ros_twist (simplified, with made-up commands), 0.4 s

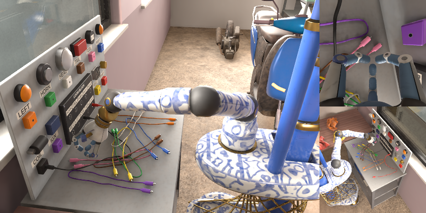R 658 187 44, 52 13 -85, 62 -74 27, 14, tips 0 -15 133, 13 7 133, -13 8 133. Base. Camera 264 972 742, 11 -85 -51, -99 -13 1

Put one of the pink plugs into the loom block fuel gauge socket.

twist: {linear: {x: 0.019, y: 0.007, z: -0.017}, angular: {x: 0.00, y: 0.00, z: 0.00}}
gripper: {position: 0.015}
thumb: {thumb_x: 0.000, thumb_y: 0.000, thumb_z: 0.000}
index: {index_x: 0.000, index_y: 0.000, index_z: 0.000}
middle: {middle_x: 0.000, middle_y: 0.000, middle_z: 0.000}
cmd_vel: {linear: {x: 0.000, y: 0.000}, angular: {z: 0.000}}
